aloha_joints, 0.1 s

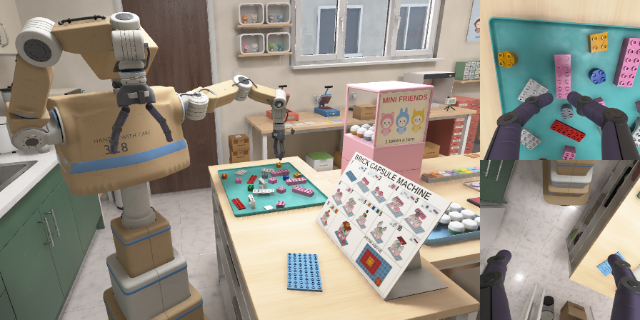R joints 148 -8 -113 72 -84 63 71, 342 -55 418, 0 0 -100, 0 100 0, 126, tips 0 -74 146, 0 74 147. L joints 62 111 -98 59 -64 26 -157, 4 761 105, 0 0 -100, 94 -34 -1, 18, tips 0 18 146, 0 -17 146. Torso joints 544. Base. Camera 1116 -324 629, -76 57 -33, 61 79 -4
[1.078, 1.942, -1.708, 1.029, -1.114, 0.453, -2.737, 0.14, 0.000, 0.018, 0.146, 0.000, -0.017, 0.146, 2.580, -0.140, -1.974, 1.253, -1.472, 1.098, 1.231, 1.00, 0.000, -0.074, 0.146, 0.000, 0.074, 0.147, 0.544, 0.000, 0.000, 0.000]

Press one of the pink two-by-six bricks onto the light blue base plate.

[1.112, 1.915, -1.781, 1.016, -1.065, 0.459, -2.712, 0.14, 0.000, 0.018, 0.146, 0.000, -0.017, 0.146, 2.580, -0.141, -1.975, 1.252, -1.471, 1.098, 1.230, 1.00, 0.000, -0.074, 0.146, 0.000, 0.074, 0.147, 0.544, 0.000, 0.000, 0.000]
